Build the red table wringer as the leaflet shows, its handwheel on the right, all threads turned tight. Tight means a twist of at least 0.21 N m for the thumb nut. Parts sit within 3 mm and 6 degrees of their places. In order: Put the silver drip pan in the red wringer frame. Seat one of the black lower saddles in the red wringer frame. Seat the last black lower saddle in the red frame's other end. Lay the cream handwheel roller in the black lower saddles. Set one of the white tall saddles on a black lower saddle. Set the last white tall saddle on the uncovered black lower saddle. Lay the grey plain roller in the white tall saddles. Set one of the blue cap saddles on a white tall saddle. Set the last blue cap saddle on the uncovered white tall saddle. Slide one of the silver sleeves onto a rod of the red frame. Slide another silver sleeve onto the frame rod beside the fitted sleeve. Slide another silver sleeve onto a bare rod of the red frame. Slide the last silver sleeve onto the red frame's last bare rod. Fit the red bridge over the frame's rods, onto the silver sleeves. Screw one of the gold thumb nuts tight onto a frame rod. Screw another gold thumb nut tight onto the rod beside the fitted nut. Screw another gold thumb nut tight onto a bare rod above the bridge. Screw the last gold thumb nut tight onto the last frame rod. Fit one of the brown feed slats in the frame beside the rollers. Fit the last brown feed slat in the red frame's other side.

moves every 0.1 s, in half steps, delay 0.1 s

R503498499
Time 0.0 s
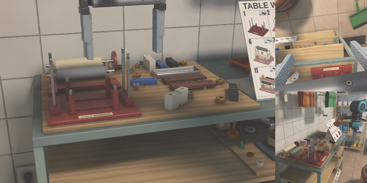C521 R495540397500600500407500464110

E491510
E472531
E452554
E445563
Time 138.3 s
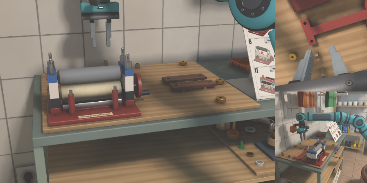C521 R472564517501600494403500475032

R524504530498448499500
R524504533498448499500
R522502533500448500500
R523504532498448499500
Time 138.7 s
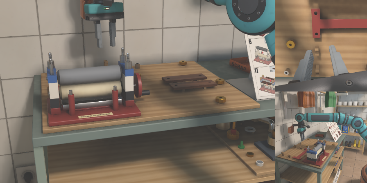C521 R476566523504600494415500447032

R522504532498450499500
R522504533498450499500
R523502531499448499500
R523502533499448499500
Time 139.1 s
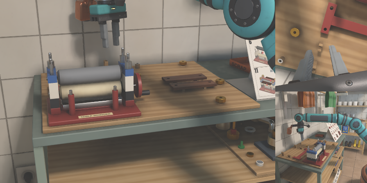C521 R479567528506600494433500425032

R524504532499448498500
R523506533499448498500
R524508532499448498500
R523506533500448500500
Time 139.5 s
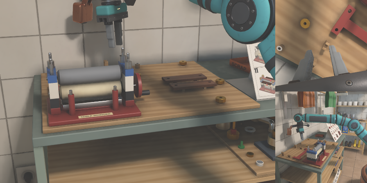C521 R482568533508600496458500409032

R523508534502448499500
R523510532501450497500
R522512531500450498500
R522516533500448498500
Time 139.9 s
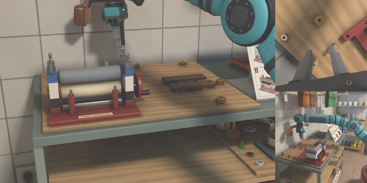C521 R486570539510600499486500401032

R524518534500448498500
R523520533500448498500
R523522533500448498500
R522528533500448498500
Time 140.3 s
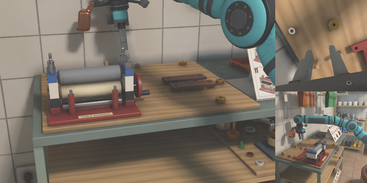C521 R489573544511599501515500401032

R522534535502448498500
R522540533502448499500
R522546533503450499500
R522540534501450498500
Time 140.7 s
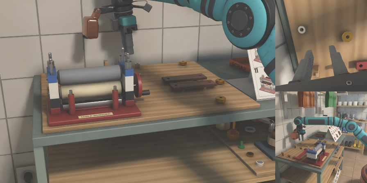C521 R492579550511599505543500410032

R521526534501448498500
R521510534500448500500
R521502532500448500500
R521498534501448498500
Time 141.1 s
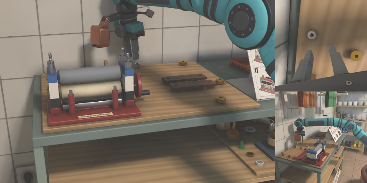C521 R495584556510599508567500426032

R520498534501448499500
R518486529503456500500
R513466520503470500500
R508470509
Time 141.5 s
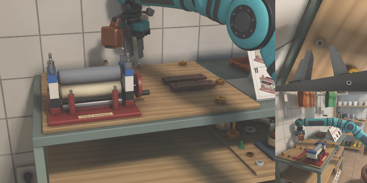C521 R498583561507599511585500447032

R504500502500494500500
R502526499
R502528499
hold
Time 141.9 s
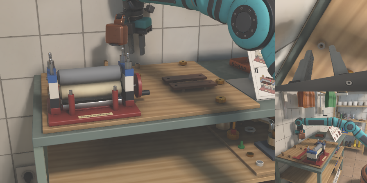C521 R498584562507599512587500451032

hold
hold
hold
R503506501
R503518501
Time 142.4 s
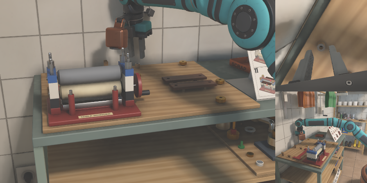C521 R498585562507599512587500451032

R503530501
R502536499500498500500
R502534499
R502528499
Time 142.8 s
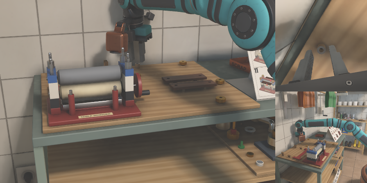C521 R498590562507599512587500451032

R502518499
R502510499
hold
R502500499
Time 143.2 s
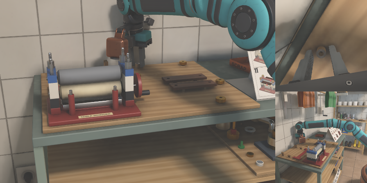C521 R498593562507599512587500451032

R502498499500500500481
hold
hold
hold
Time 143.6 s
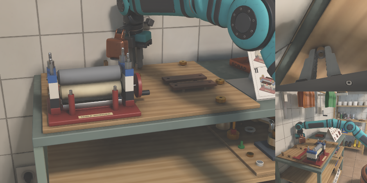C521 R498594562507599512587500451016

R501484493
R496466484501500502496
R485446460
R470436430
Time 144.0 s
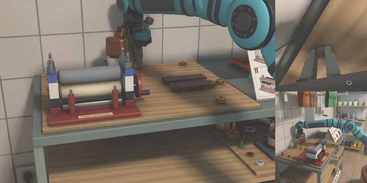C521 R497590560507599512587500451016

R456434401
R450434384
R445438377
R446442377
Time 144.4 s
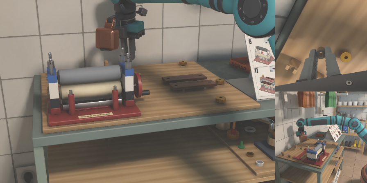C521 R489580543507599513587500451016

R445446375
R445446375
R444446373
R442448372
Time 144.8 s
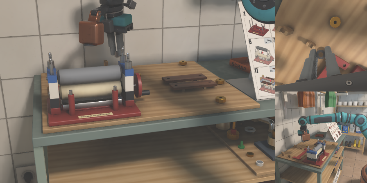C521 R480572524507599513587500451016

R442450372
R444450374
R443452374
R442452372
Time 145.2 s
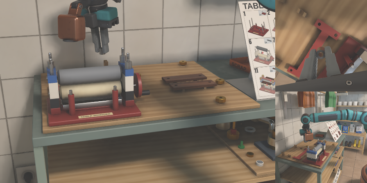C521 R470564503507599513587500451016

R443454372
R443454372
R443456372
R442460370
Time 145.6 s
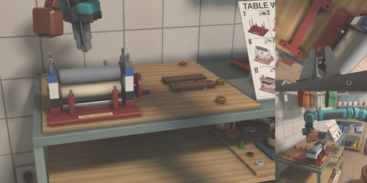C521 R461558483507599513587500451016

R442462370
R442466370
R449478384
R461492409
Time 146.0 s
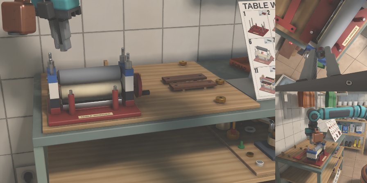C521 R451553462507599513587500451016

R476502440
R487504468
R497502486
hold
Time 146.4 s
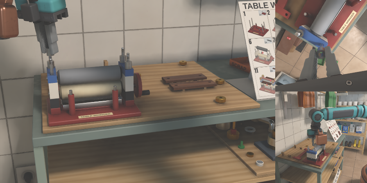C521 R448553455507599512587500451016

hold
hold
R502500499
R503504501500502500500
R503508501
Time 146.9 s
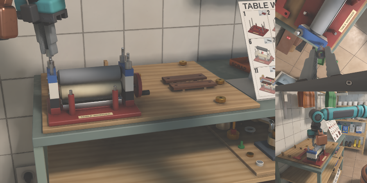C521 R447554455507599512587500451016

R503510501
R503510501
R502510499
R502508499
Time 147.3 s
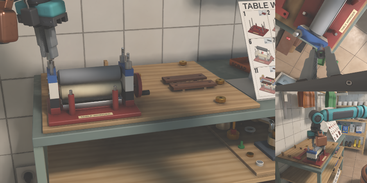C521 R448556455507599512587500451016

hold
hold
hold
hold
R503510498
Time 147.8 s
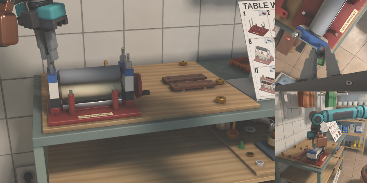C521 R447557455507599512587500451016

R502522499
R502536499
R502540499
R503532498
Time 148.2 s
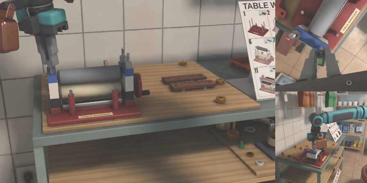C521 R447562455507599512587500451016

R503520498
R503510498
hold
hold
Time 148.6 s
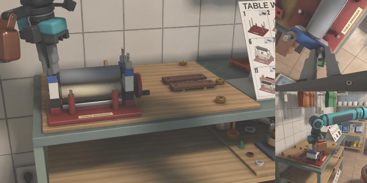C521 R448565455507599512587500451016

hold
R503496501500500500510
R503496501500500500508
R502492499
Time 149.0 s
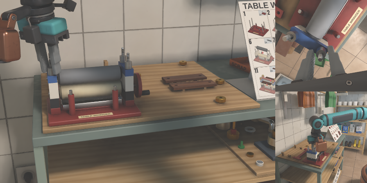C521 R448565455507599512587500451024

R502472499
R503446501
R507416517500508500500
R513404539498518501500
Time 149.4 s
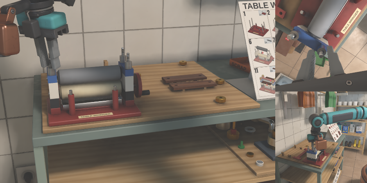C521 R448559456507599512587500450024

R517428566495530503500
R523466587493540504516
R526508600493546504500
R527534608494550505500
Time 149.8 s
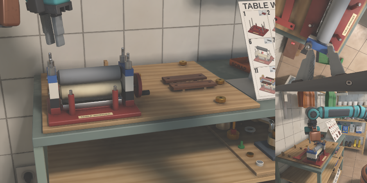C521 R450551468507599508575500434040

R528552608495550507500
R526564607496550507500
R528574609496550507500
R527584608497550508500
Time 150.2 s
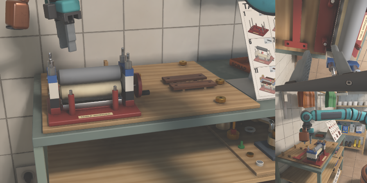C521 R454561486505600503554499416040

R525590604497548508500
R524592598498544508500
R519584577499534506500
R514570553499524504500
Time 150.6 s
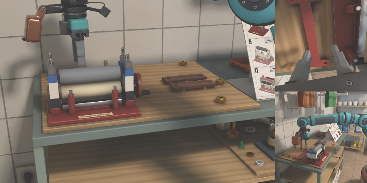C521 R458576502501600500531499405040

R510544528
hold
hold
hold
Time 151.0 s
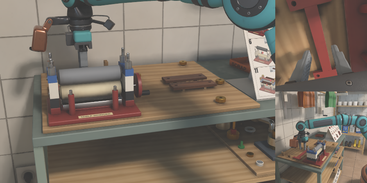C521 R459582505501600499526499403040

hold
R500510500
R500524500501500502500
R500540500
R502546501
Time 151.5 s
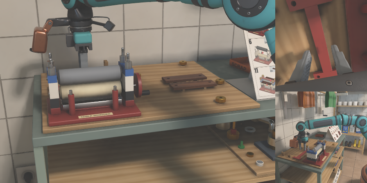C521 R458584505500600500526500403040

R502546499
R502538499
R502526499
hold
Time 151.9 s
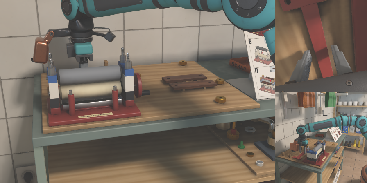C521 R458592506500600500526500403040

hold
hold
R502498499500500500482
hold
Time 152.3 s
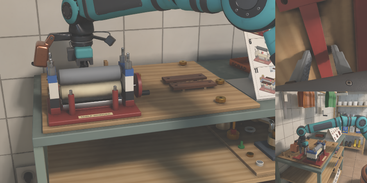C521 R458593506500600500526500403038

hold
hold
R502494499
R502472499500500500495
R502442499
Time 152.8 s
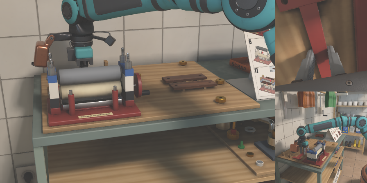C521 R458593506500600500526500403026

R503402495
R505374489
R508360477
R512358462
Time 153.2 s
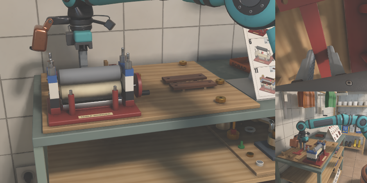C521 R459576504500600500526500403026

R518366443
R523376423
R528396402
R533420385
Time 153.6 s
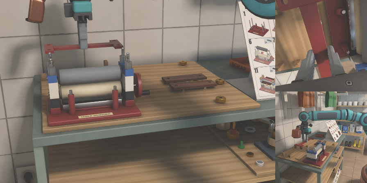C521 R462556493500600500526500403026

R537452371
R537480369
R533508393
R525526424
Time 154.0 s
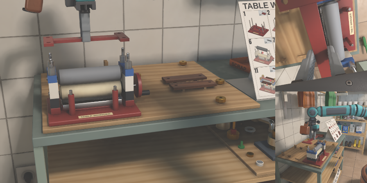C521 R467551474500600500526500403026

R513524458
R507514481
hold
hold
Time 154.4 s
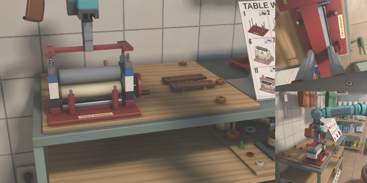C521 R468555469500600500526500403026

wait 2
R502500499
R504506501500502500500
R504510501
R502510501
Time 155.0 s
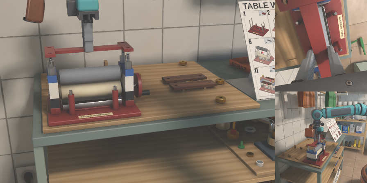C521 R469556469500600500526500403026

R502510499
R502510499
R502510499
R502510499
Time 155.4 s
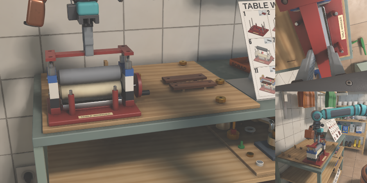C521 R469558469500600500525500403026

R502510499
R502510499
R502510499
R502510499
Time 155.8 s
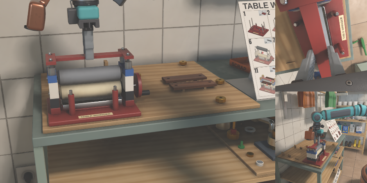C521 R469560469500600500525500403026

hold
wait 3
R502502501500500500500
hold
R500502500500498500500
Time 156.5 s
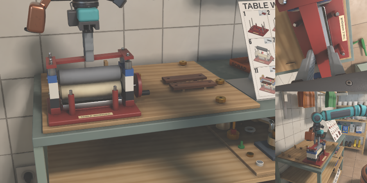C521 R469561469500600500525500403026

hold
R502502501
R504498499
R504496499500502500500
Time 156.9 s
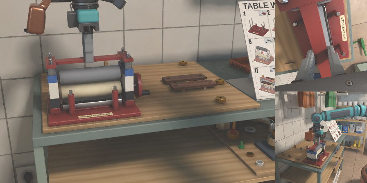C521 R468562469500600500526500403026

hold
hold
hold
R502498499500500500510
R502498499500500500506
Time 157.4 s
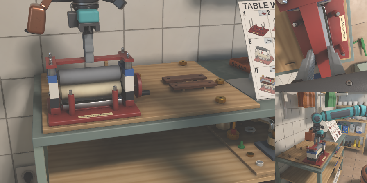C521 R468562469500600500526500403035

hold
hold
R502484501
R503464503
